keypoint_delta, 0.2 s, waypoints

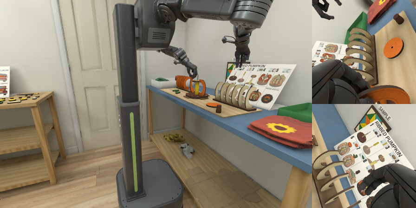R 461 26 844, 0 100 0, 62 0 78, 44, tips 13 11 104, 20 68 105, 5 68 106, -9 34 55, -18 33 50. L 273 114 1098, 19 97 15, -77 5 64, 0, tips 13 -32 104, 20 -45 105, 5 -44 105, -8 -35 47, -18 -35 43. Base. Camera 1088, 0 28 96, 100 1 0

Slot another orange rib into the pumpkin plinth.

R500500500497500496503500504t500500500i500500500m500500500r500501499l500500500 L504506504502499502502499502t505467480i496517491m498517490r500501500l500500500 B500500500
